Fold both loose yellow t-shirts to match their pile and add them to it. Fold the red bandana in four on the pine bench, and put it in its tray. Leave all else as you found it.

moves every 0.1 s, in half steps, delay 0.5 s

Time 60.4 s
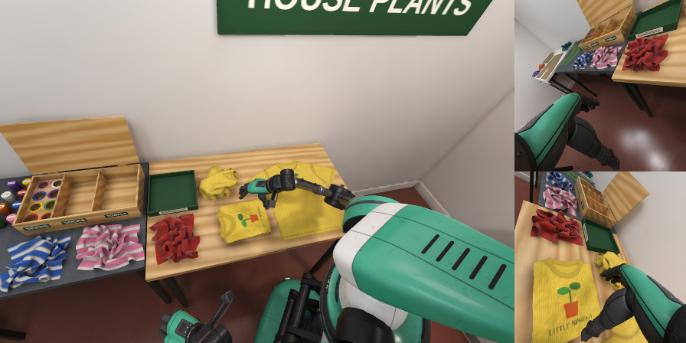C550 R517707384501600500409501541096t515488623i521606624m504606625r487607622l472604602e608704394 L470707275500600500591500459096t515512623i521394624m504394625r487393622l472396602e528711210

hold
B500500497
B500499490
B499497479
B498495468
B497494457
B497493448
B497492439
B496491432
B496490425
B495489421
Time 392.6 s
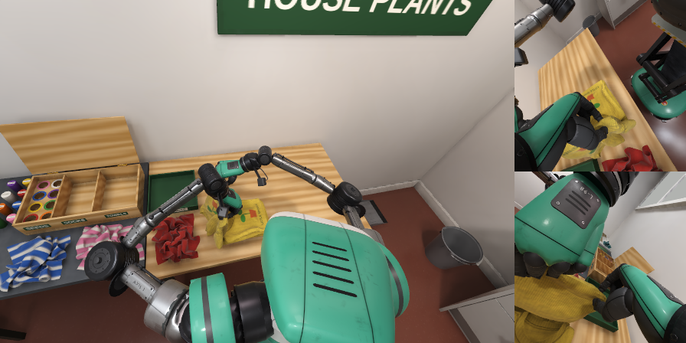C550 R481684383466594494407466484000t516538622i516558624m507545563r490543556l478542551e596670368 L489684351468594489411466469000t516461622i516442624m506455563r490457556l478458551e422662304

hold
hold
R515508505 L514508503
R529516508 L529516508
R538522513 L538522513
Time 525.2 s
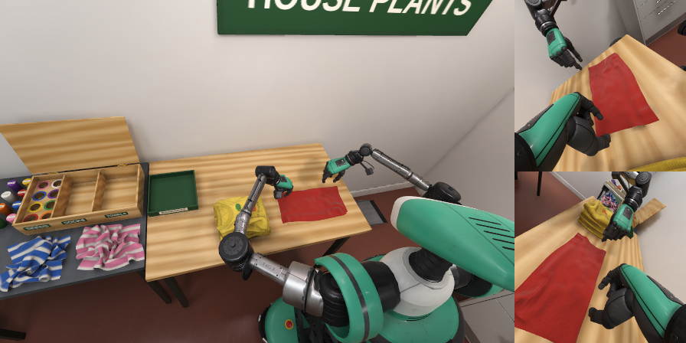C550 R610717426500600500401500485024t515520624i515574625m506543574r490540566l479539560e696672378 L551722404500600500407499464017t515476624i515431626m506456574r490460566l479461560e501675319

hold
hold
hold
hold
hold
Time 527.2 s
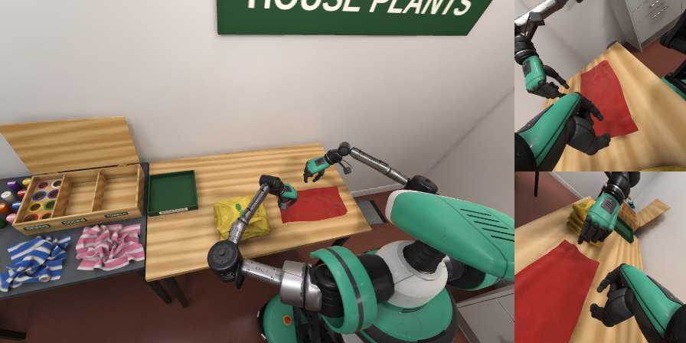C550 R585718424500600499401500483013t515527624i516566625m506543573r490540565l478539559e678674386 L556723390500600500406500467015t515475624i515432626m506456574r490460566l479461560e494675310

R457514483 L506506489500502500500
R458516482 L507508491
R458518482 L508510493500502500500
R458518482502498499500 L508510493
R460520481 L507510495500502500500
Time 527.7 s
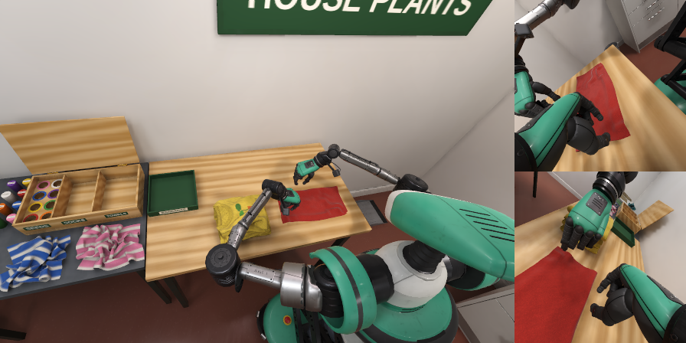C550 R573720421500600500402500482013t515527624i516566625m506543574r490540566l478539560e669674387 L558724385500600500405500468014t515474624i515432626m506456574r491460566l479461560e493675308

R463520483e467500494 L506510498500502500500
R465520484e472500494 L506510498
R478512489 L504506499500502500500
hold
hold
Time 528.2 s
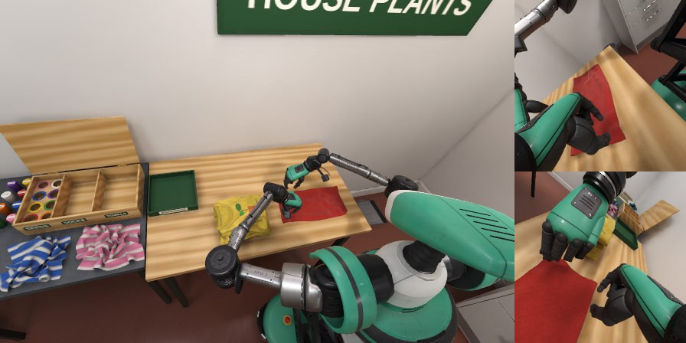C550 R563724417500600500402500482014t515526624i515567625m506544574r490540566l478539560e660676386 L560726383500600500405500469014t515474624i515432626m506456574r491460566l479461560e493675307

R500498500
hold
hold
R500516500 L498514501
R501532502 L499530503
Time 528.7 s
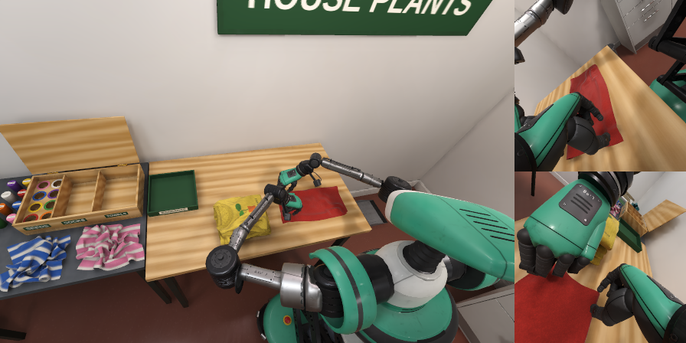C550 R556728413500600500402500481014t515526624i515567625m506544574r490540566l478539560e654676385 L561728383500600500404500471014t515474624i515432626m506456574r491460566l479461560e493676307

R501540502 L499538503e503506501
R501532502 L498532501
R500526500 L498524501
R499522498 L500522500
R500516500 L498514501
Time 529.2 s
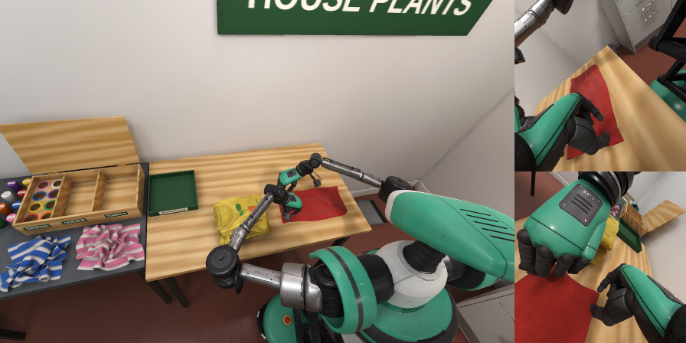C550 R556729414500600501402500481014t515526624i515567625m506544574r490540566l478539560e654676385 L561729383500600500404500471014t515474624i515432626m506456574r491460566l479461560e493676307

R500510500 L500510500
hold
Li500499500
Rt500501500i499499500 Lt500499500i500501500
Rt500505499i500497499m500500499r500500499 Lt500495499i500505499r500500499l500500499
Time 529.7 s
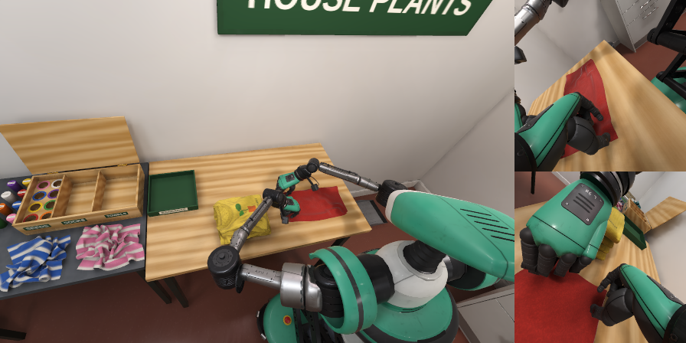C550 R556737414500600500402500481014t515526624i515567625m506544574r490540566l478539560e652680383 L561737383500600500404500471014t515474624i515432626m506456574r491460566l479461560e494678308

Rt501510498i501492498m500500497r500500497l501500498 Lt501490498i501510498m500500497r500500497l500500498
Rt501514497i502488497 Lt501487496i502514496l500500497
R500500500t501511497m500500497r500500497l501501497 Lt501489497i502512497m500500497r500500497
Rt501508498i501493498m500500497r500500497l501500497 Lm500500497r500500497l501500497
R502500499m500500497r500500497 Lt500498500i500502500m500500497
Rt500503500i500497500m500500497r500500497l500500498 Lt500497500i500503500m500500497r500500497l501499498
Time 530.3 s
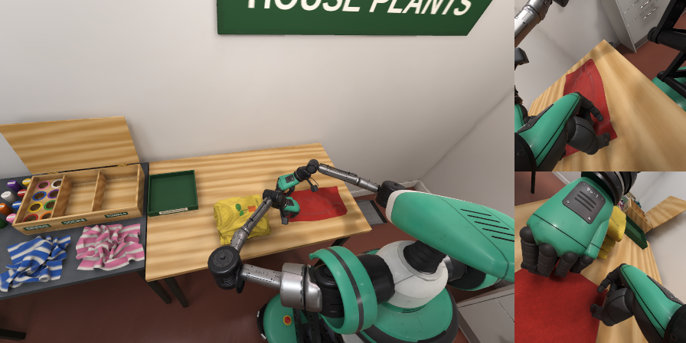C550 R556738414500600500402500481013t515527624i515566625m506544574r490540566l478539560e652681383 L561738383500600500404500471013t515473624i515434625m506456574r491460566l479461560e494678308

R503498501t499489503i498508503m500501503r500500502l500500502 L503500501t500498500i500501500m500500497r499500497l500500498
Rt499489503i498509503r500500503l500499503 Lt500500501i500500501m500500497l500500498
Rt499491503i499507503m500500506r500501504l500499504 Li500499501m500500499l500500499
R502500499r500501503l500500502 Lt499503501i499496501m500500502r500500502l500500502
Rt500501500r500500502l500500502 L502502499t499506502i498492502m500500508r500499507l500500506
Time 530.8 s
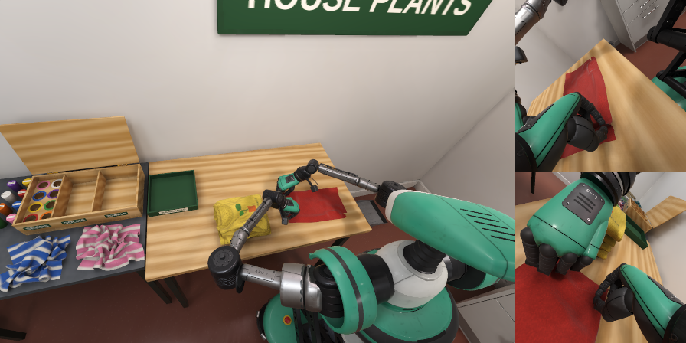C550 R556739414500600500402500481000t516541621i517554622m507544569r490540561l479539556e652681383 L561738383500600500404500471000t516461621i517446622m506456569r491460562l479461555e494678308

R503500501t501509498i501494498m500500499l500501500 Lt499507502i498491502r500498505
Rt501513497i501490497m500500497r500500497l501500497 L503502501i498491503r500499504
Rt501509498i501492498l501500497 Lt499506502i498491503r500500502
Rt500504499i500497499m500500497l501500497
Rt499493502i499506502m499500502r500500503l500500503 Lt500501501i499496501
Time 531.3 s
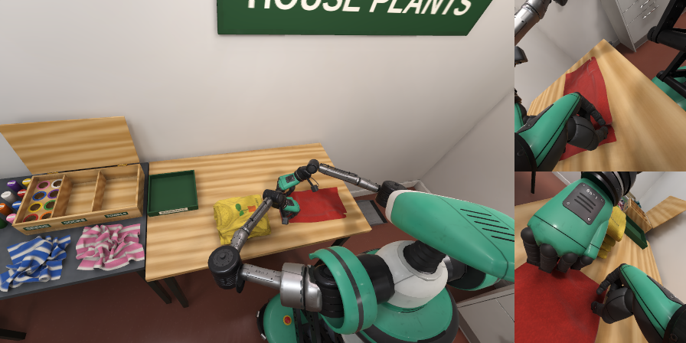C550 R556738414500600500402500481007t515531624i516562626m507544574r490541564l479539559e653681383 L561738383500600500404500471000t516462623i517446623m506456567r490460559l479461554e495679308

Ri499505502r500500502l500500502 Lt501493499i501504499
R503500501t499495502i499503502r500500503l500500503 L502506499t501488497i501509497m500500497r500500497l500500498
Rt500503499i500498499m500500501 Lt502486495i502512496l501500497
Rt500500501i500499500l500500501 L502504499t501490496i501509497m500500497r500500497
Rt500499500 Lt501494498i501505499m500500497r500500497l501499497
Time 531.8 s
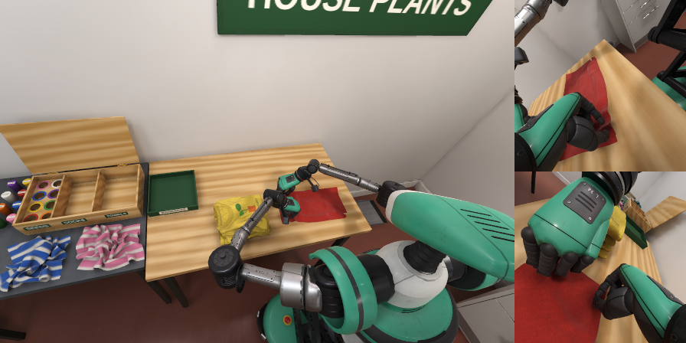C550 R556738414500600500402500481000t516541622i516554624m507544571r491540563l479539556e653681383 L561737384500600500404500471005t514468625i516441625m506456574r490460566l479461559e495679308

Rt500501500i500499500 L502502499t501490497i501507497m500500497r500500497
R503500501t501507498i501493498m500500498r499500498l500500498 Li501508497m500500497l500500498
Rt501513496i502488496m500500497r500500497 L502502499t501489497m500500497r500500497l500500498
Rt501513496i502488496m500500497l501500497 Lm500500497l500500498
Rm500500497r500500497l501501497 Lm500500497r500499497l500499498
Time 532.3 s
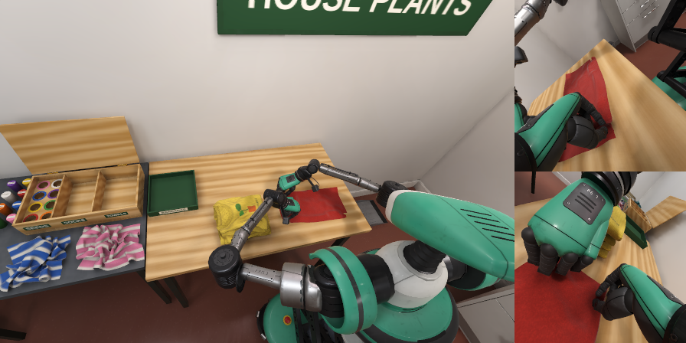C550 R557738414500600500402500481000t515538624i516557625m506544574r491540566l479539560e653681383 L562738384500600500404500471000t515461623i517447624m506456571r490460563l479461557e495679308

R502500499i502491496m500500497r500500497 Lt502489496i502510496m500500497l500499498
Rt500497501i500502501m500500504r500500503l500500503
Rt500501501i500500501 Lm500499498r499499499l500499499
Ll500499499
Ri500497501 L502502499
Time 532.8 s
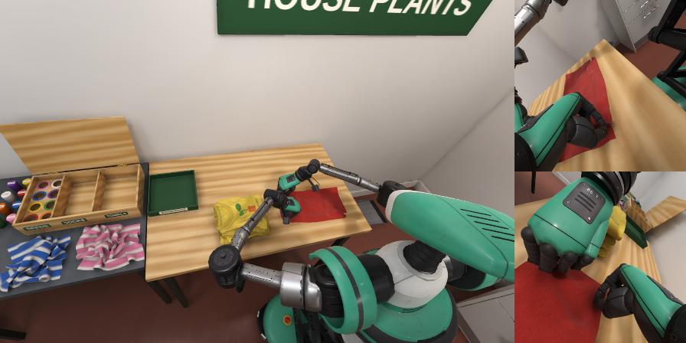C550 R557738414500600500402500481000t515542623i517553624m506544571r490540563l479539558e653681383 L562738384500600500404500471000t515461623i517447624m506456567r490460559l479460553e495679309

Rt500504500i500496500 Lr500499499
Rt500505500i500495499
Ri501494498 Lr500499499
Ri501496499
Rt501509496i502491497m500500498r500500499l500500499
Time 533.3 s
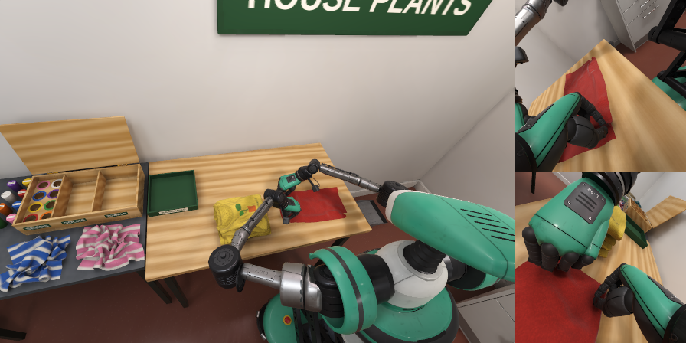C550 R557738414500600500402500481000t515541624i517554625m506544574r491540565l479539559e654681383 L562738384500600500404500471000t515461623i517447624m507455563r490458557l478458551e495679309

Rt501515494i502486494m500500497r500500497l500500497
Rt502518493i503482493m500500497
Rt502517494m500500497r500500497
R500500500m500500497r499500497l501501498 L500500500
Rm500500497l501501498
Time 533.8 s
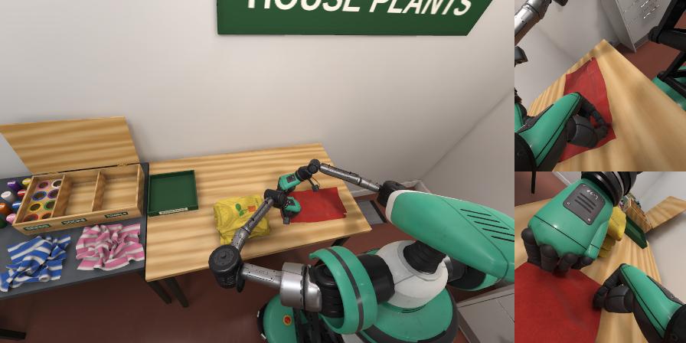C550 R557738414500600500402500481000t515541626i517552626m506544574r491540566l479539560e654681383 L562738384500600500404500471000t515461623i517447624m507455563r490457556l478458551e495679309

Rm500500497r500500497l501501498
Rm500500497r500501497l500500498
Rm500500497l500500498
Rt503518494m500500497r500501497l500500498
Rm500500497l500501498
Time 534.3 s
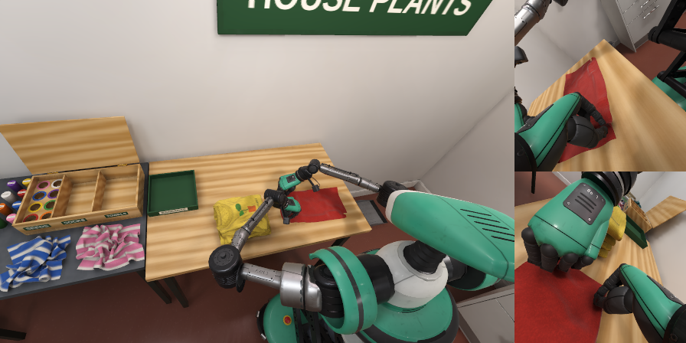C550 R557738414500600500402500481000t514542625i517551625m506544570r490540562l479539556e654681383 L562738384500600500404500471000t515461623i517447624m507455563r490457556l478458551e495679309

Rr500501498
Rm500501498l500501499
Rr499501499l500501499
Rr499501499
hold
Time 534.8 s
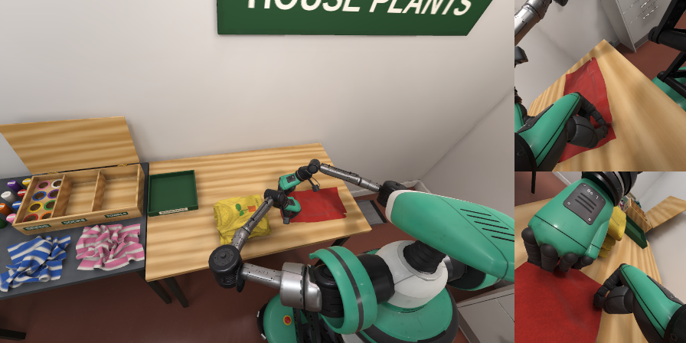C550 R557738414500600500402500481000t514541625i517550625m506544566r490541558l479540553e654681383 L562738384500600500404500471000t515461623i517447624m507455563r490457556l478458551e495679309

Rr500501500
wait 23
R500490500
R500480500t502515495i502487495m500499502r500500501l501499501
R500474500t502505497i501497498m500499506r500500504l501498503
R499476498t501502499i500501500m500499510r500499506l501497506
R499480498500502500500t501496499i499509501m500499509r500498508l500499505 L500498500
R497484499500504500500t501502499i500503500m500500506r500498506l500499503
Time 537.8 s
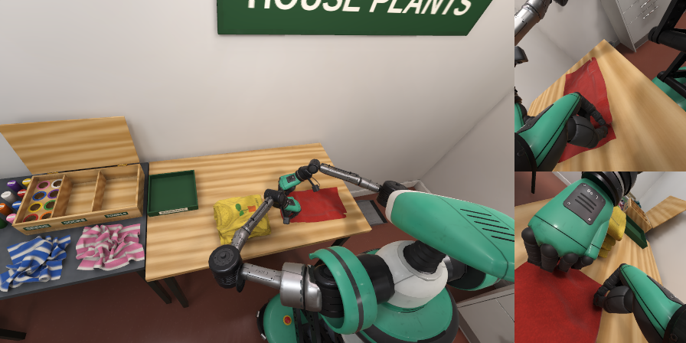C550 R557738414500600500402500481000t514542625i517550625m506545563r490543556l478542551e654681383 L562738384500600500404500471000t515461623i517447624m507455563r490457556l478458551e495679309

R497486499500504500500t501498499i499507500l500500502 L503494501
R497488499500504500500t500501500i499503500 L503492501
R497488497500506500500t501495500i499507500r500500501l501500502 L503488501
R495488498t500499500i499502500 L503486501
R495490498500504500500t500493500i499506500 L504482500
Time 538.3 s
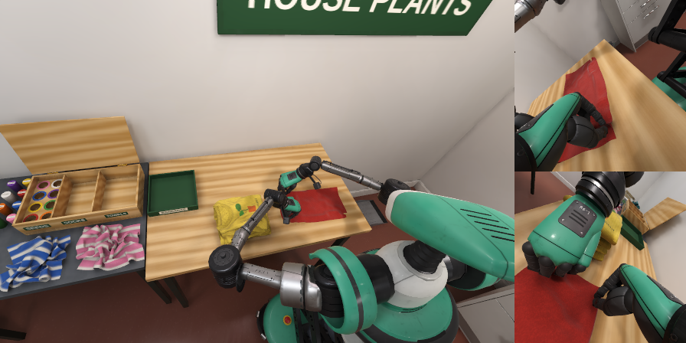C550 R557733414500600501402500482000t514539625i517552626m506543573r490541563l478539557e655679384 L562738384500600500404500471000t515461623i517447624m507455563r490457556l478458551e495679309

R496492500500504500500t500499500i500501500l500500501 L504480500
R497494497500506500500t500493500i499507500 L504480500
R497494499500506500500t500499500i500502500 L505478502
R499496498500506500500t500494500i499507500 L505476502
R499496498t500490500i500510500 L505476502
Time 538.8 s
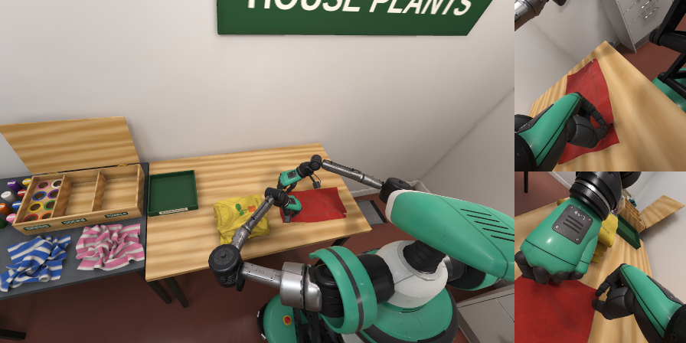C550 R556730414500600501401500486000t515536625i516557626m506544574r490541566l479539559e655678384 L562735384500600500404500471000t515461623i517447624m507455563r490457556l478458551e495678309

R499498498498502501500 L504484500
hold
hold
hold
hold
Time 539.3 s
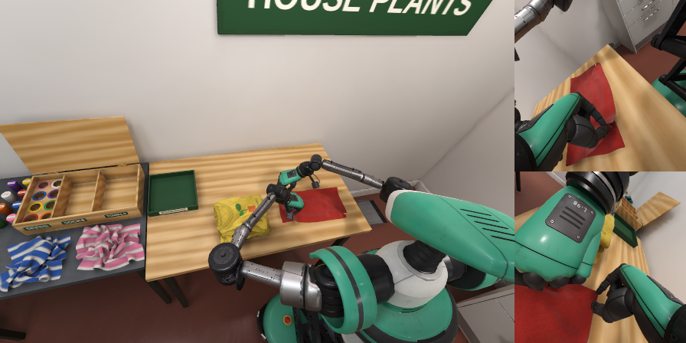C550 R555729413500600500400500491009t515530625i515563626m506544574r490541566l479539560e655677385 L564730384500600500404500471000t515461623i517447624m507455563r490457556l478458551e495677310

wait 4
L500498500
hold
hold
R490502502502502499500 L500502500501500493500
R483506505501506497500t500501500i499499500 L498504501504500488500
R476510505500506496500 L496506500505500485500
R478512504500508496500t500502500i500498500 L496506500506500487500
R484512502501506497500 L498504501505500485500
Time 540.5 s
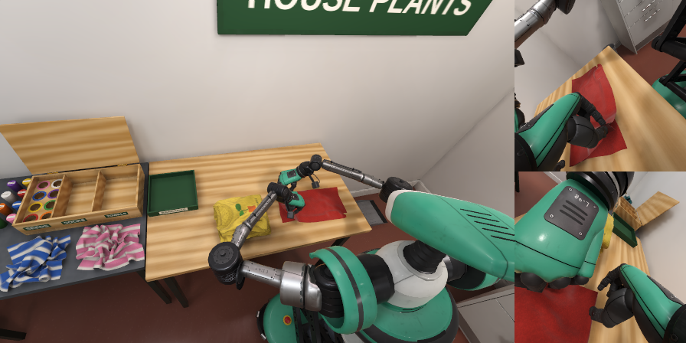C550 R555728413500600500400500491021t515522625i515572626m506544574r490541566l479539560e655677385 L564728385500600500404500471000t515461623i517447624m507455563r490457556l478458551e495677310

R490514502501508497500 L500504500503500486500
R496516500501508497500 L497504499503500486500
R498520501501510497500 L497504499506500487500
R500524500499510498500 L497502499505500485500
R500526500499510496500 L499502498506500487500
